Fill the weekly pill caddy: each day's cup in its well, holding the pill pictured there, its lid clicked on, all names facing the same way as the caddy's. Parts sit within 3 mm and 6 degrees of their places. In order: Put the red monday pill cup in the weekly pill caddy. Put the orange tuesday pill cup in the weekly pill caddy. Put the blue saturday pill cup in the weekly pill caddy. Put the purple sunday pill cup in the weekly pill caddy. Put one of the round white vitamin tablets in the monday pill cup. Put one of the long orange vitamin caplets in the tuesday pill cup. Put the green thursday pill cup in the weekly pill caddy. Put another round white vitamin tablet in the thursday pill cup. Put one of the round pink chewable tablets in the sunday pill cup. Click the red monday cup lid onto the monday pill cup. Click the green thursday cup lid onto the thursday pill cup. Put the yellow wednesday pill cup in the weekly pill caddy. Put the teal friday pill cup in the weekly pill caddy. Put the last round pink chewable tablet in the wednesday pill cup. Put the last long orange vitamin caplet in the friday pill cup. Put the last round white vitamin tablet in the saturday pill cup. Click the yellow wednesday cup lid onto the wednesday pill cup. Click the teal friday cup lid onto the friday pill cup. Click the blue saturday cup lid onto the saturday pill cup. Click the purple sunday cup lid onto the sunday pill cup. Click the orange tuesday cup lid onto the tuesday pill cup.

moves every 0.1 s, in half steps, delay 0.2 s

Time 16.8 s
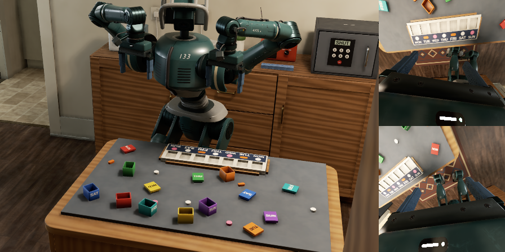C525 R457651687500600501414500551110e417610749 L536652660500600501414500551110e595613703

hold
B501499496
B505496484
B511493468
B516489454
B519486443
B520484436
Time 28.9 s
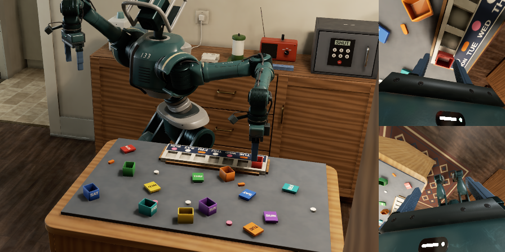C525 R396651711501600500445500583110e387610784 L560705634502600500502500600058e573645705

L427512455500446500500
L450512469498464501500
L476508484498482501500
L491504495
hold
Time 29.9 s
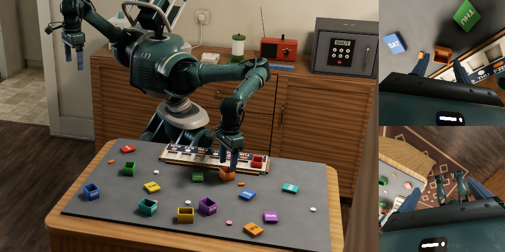C525 R396651711501600500445500583110e387610784 L540708622501600501456500590058e569644690

L501526502
L502528499
L500522500
L500516500
L500510500
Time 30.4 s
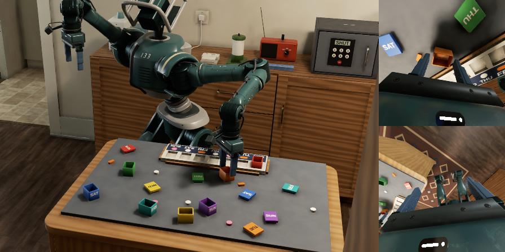C525 R396651711501600500445500583110e387610784 L540713622502600501456499590058e568645689

hold
hold
L500500500500500500484
hold
hold
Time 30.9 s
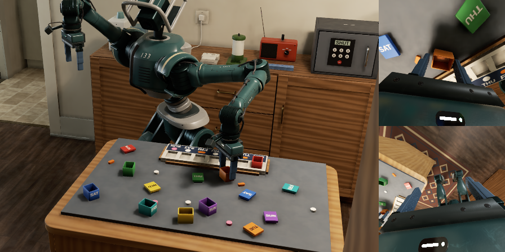C525 R396651711501600500445500583110e387610784 L540715622502600501456499590053e568645689

hold
hold
L500500500500500500496
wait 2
L500486500
L500472500
L501460502
L502456504500502500500e504500509
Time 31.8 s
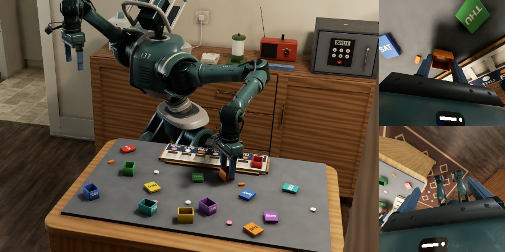C525 R396651711501600500445500583110e387610784 L540713622502600501456500590045e568645689

L511468517500516500500e509502522
L525486535500534500500
L548502564500562500500
L566510585500584500500
L555514575500572500500
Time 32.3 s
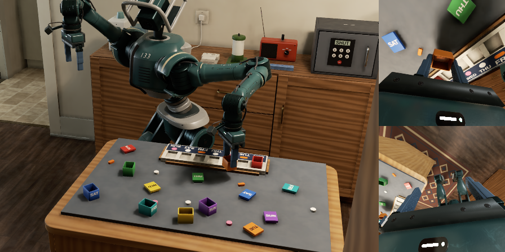C525 R396651711501600500445500583110e387610784 L544705627502600501474500597045e572644700

L533514547500546500500
L515510520502524499500
hold
hold
L500500500
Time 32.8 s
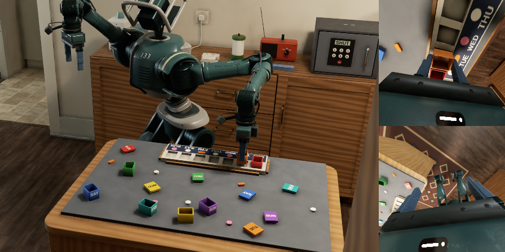C525 R396651711501600500445500583110e387610784 L555708641501600500521499598045e575646713

hold
hold
hold
L503498501
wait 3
L499502498
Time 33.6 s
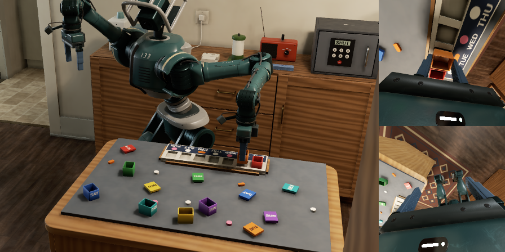C525 R396651711501600500445500583110e387610784 L555708641502600501521499598045e575646713

L499506498
L501508497498502501500
L499508498
L500508500500500500500
L500510500
L500510500
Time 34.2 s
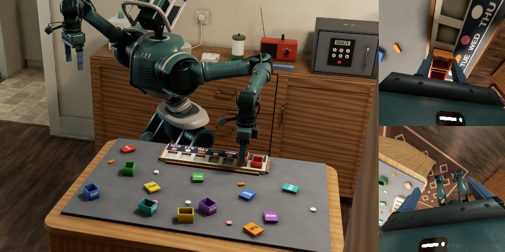C525 R396651711501600500445500583110e387610784 L555710641501600500521500598045e575647713

L500508500
L500508500
L500508500
L500506500
hold
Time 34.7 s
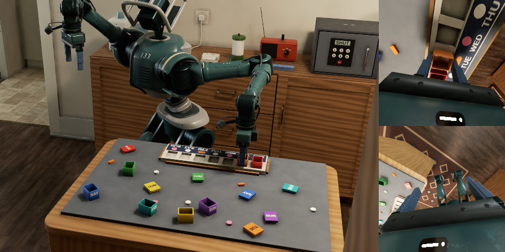C525 R396651711501600500445500583110e387610784 L555713641501600500521500598045e575648713

hold
L500502500500500500510
L500502500500500500509
hold
hold
hold
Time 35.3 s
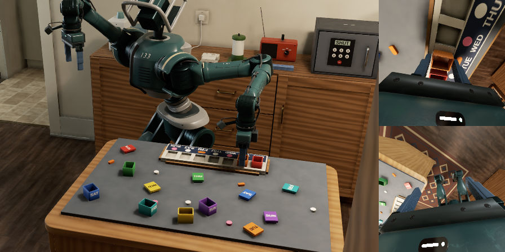C525 R396651711501600500445500583110e387610784 L555713641502600500521500598054e575648713

hold
L500486500
L500472500
L500464500
L497464499e499494503
L487474495500498500500e500500494
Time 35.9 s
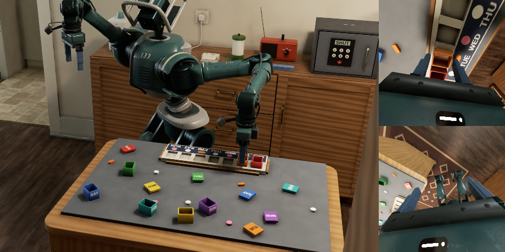C525 R396651711501600500445500583110e387610784 L555708641501600500521500598054e575646713

L471490488500494500504
L447498477500488500500
L423500465500484500500
L402500458500482500500
L392500454500480500500
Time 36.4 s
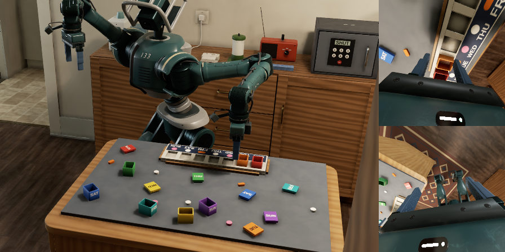C525 R396651711501600500445500583110e387610784 L544705636502600500513500599058e573645705

L387500452500478500500
L387500452501476502500e461514401
L389500453501478502500e453522403
L388500449498478501500e445528404
L389500451498478501500
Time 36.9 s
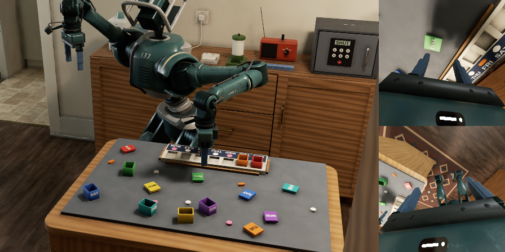C525 R396651711501600500445500583110e387610784 L513705623502600501493499600058e563646679

L389498451500478500500
L389500451500478500500
L387502452500478500500
L389500451498478501500
L389500451498478501500
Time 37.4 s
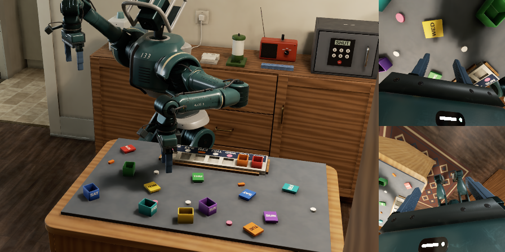C525 R396651711501600500445500583110e387610784 L483705610502600501472499596058e541658654

L387500452498478501500e380538451
L387500452500478500500
L389498451498478501500
L391502452498480501500
L398506454498480501500
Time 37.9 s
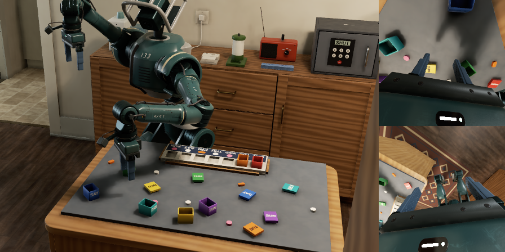C525 R396651711501600500445500583110e387610784 L452705597502600502452500588058e507668642

L412512461498484501500
L436514470498488501500
L459512480498492501500
L482506488
hold
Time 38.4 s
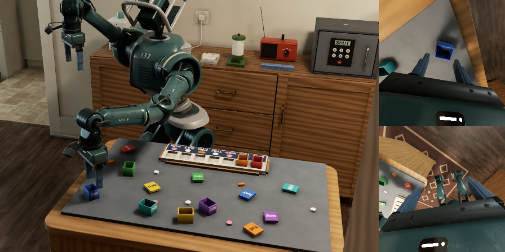C525 R396651711501600500445500583110e387610784 L431708589502600502440499580058e478665645

L501500497
hold
hold
hold
L499510503499502498500
L497520503499504498500
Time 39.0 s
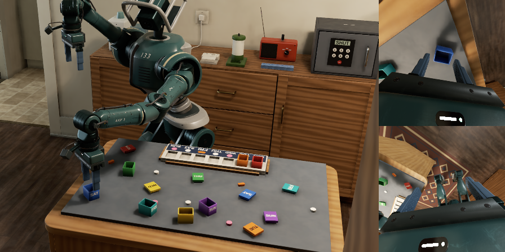C525 R396651711501600500445500583110e387610784 L430708588501600501440500580058e477664645

L499526503
L500526500
L500520500
L500514500
L500508500
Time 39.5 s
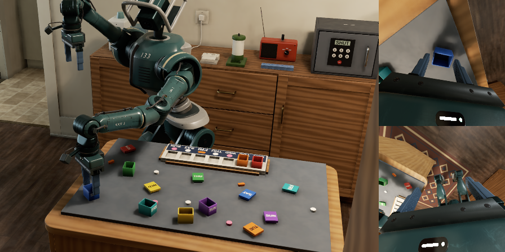C525 R396651711501600500445500583110e387610784 L430713588502600501442501581058e477668645

hold
hold
L500500500500500500484
hold
hold
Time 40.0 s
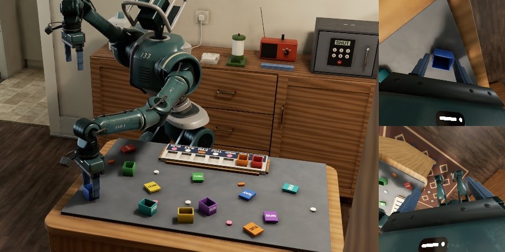C525 R396651711501600500445500583110e387610784 L430715589502600501442500581056e478668645

hold
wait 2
L500486500500500500496
L501470502500498500500
L511454511500490500500
L526450522500478500500
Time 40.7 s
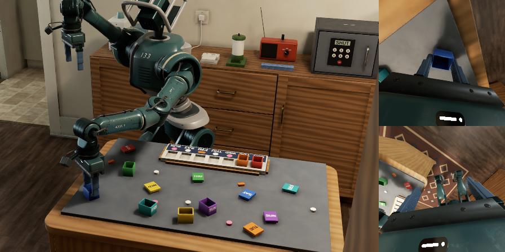C525 R396651711501600500445500583110e387610784 L430713589502600501442500581045e478667645

L546458537501460502500e590504486
L564470554501444502500
L581484570502430499500
L591496579502420499500
L597500583501414502500
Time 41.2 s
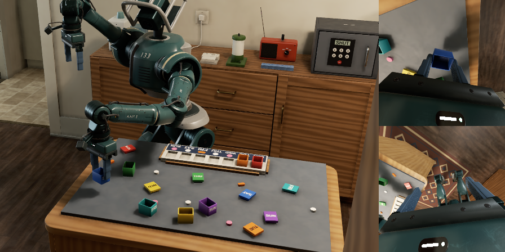C525 R396651711501600500445500583110e387610784 L442702598501600500417501556045e502669642

L597500583501414502500
L594500584503414501500
L593502583503414501500
L596502584503414501500e612428572
L596502584503414501500
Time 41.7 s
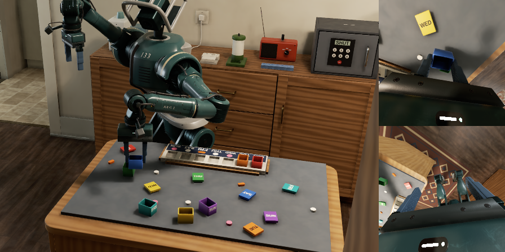C525 R396651711501600500445500583110e387610784 L468702620500600499402500480045e539659653

L595502582503414501500
L594504580502414499500
L588514576502420499500
L577524565503430501500e551466600
L557526548501448502500
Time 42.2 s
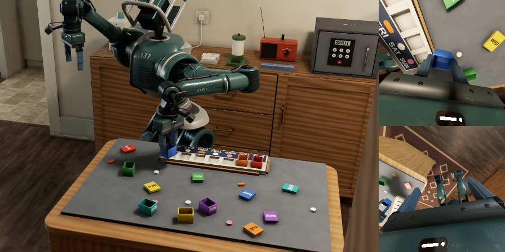C525 R396651711501600500445500583110e387610784 L494703642501600499447500415045e562641679

L536524530500468500500
L516514513502484499500
hold
L500500500
hold
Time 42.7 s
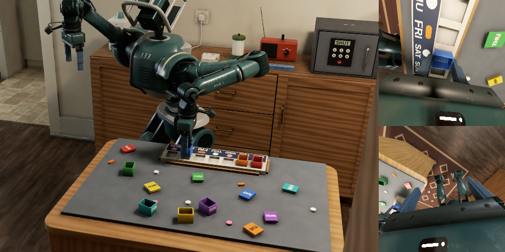C525 R396651711501600500445500583110e387610784 L505708652500600500479500402045e567638691

hold
L497502499
L493506499
L492506501
L496504502
L500504500
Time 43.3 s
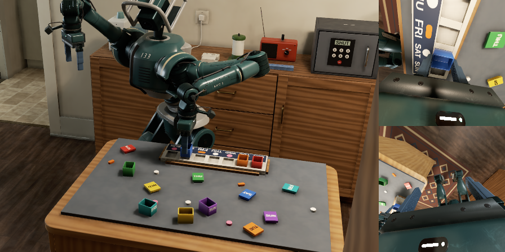C525 R396651711501600500445500583110e387610784 L504709652500600501479501402045e567638690

L502508499
L499510498
L500510500
L500510500
L500508500
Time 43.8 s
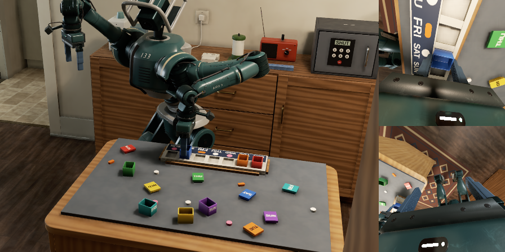C525 R396651711501600500445500583110e387610784 L504711652500600501479501402045e566638689

L500506500
L500504500
hold
L500500500500502500500
hold
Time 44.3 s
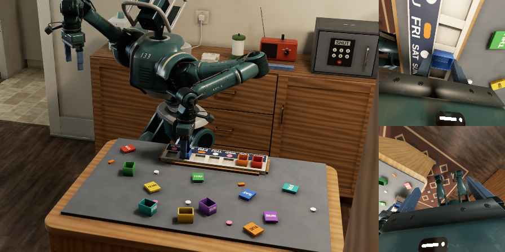C525 R396651711501600500445500583110e387610784 L504713652500600500479501402045e566638689

hold
L500500500500500500510
L500500500500500500509
hold
hold
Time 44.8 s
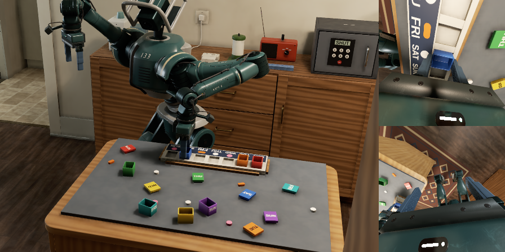C525 R396651711501600500445500583110e387610784 L504713652500600500478501402054e566638689

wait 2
L500488500
L500474500
L500466500
L501466497
L504478488500510500500
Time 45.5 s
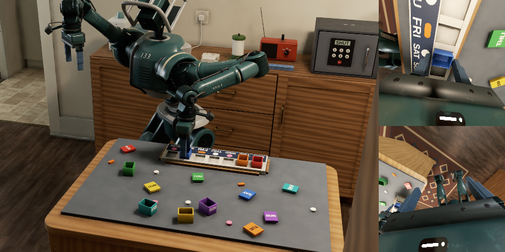C525 R396651711501600500445500583110e387610784 L504709652500600500478500402054e567638690

L507492471500524500504e500514489
L513498443500546500500
L519500416500566500500
L523500395500584500500
L528500386500592500500
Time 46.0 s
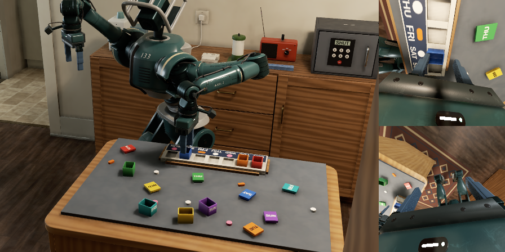C525 R396651711501600500445500583110e387610784 L506705642500600500454500411058e565641686

L531500381498596501500
L529500382497596499500
L530500379497598499500
L530500379497596499500
L529500382497594499500
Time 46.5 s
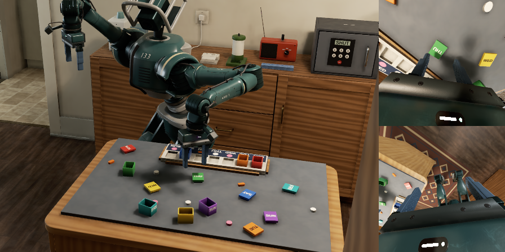C525 R396651711501600500445500583110e387610784 L513705611500600501403500477058e557648670

L527500387499590498500
L523504399499580498500
L521510415497568499500
L518512430497556497500
L513514447497542497500
